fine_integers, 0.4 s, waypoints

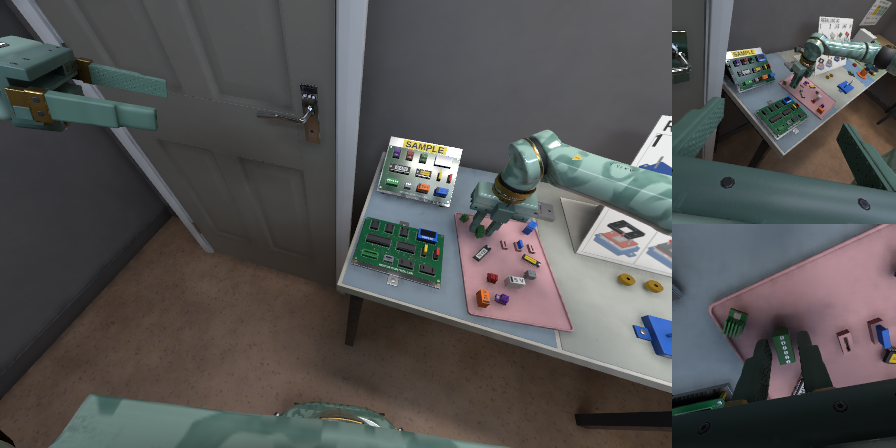R 551 -305 26, 0 0 -100, -26 -97 0, 26. L 418 247 373, 38 -85 -37, -87 -46 16, 110. Base. Camera 152 8 515, 61 6 -79, 10 -100 0
55096,-30507,2597,31127,-4094,-29,2600,41818,24706,37346,18974,-10016,11534,11000,0,0,0

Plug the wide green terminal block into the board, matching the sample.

55036,-30513,2546,31130,-4095,-16,1,41804,24688,37350,18973,-10018,11536,11000,-3,-4,1
